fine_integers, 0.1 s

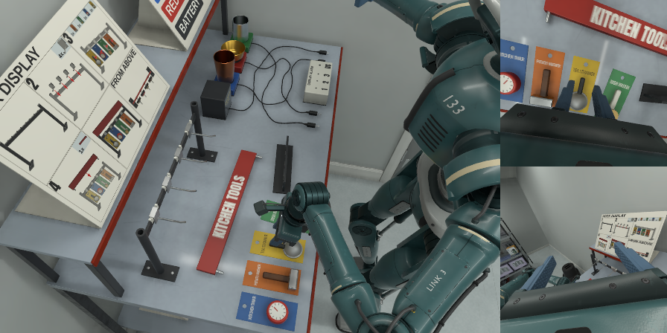R 368 -78 570, 64 76 -7, 76 -64 0, 110. L 416 199 72, 28 -1 -96, -5 -100 0, 34. Base. Camera 419 626 954, 9 -57 -81, -99 -16 0
36788,-7819,56964,-17712,-8191,-16485,11000,41609,19908,7220,31030,-767,4427,3405,0,0,0

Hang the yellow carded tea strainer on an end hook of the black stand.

36790,-7819,56967,-17711,-8191,-16486,11000,41610,19909,6718,31033,-766,4425,3405,-1,1,0
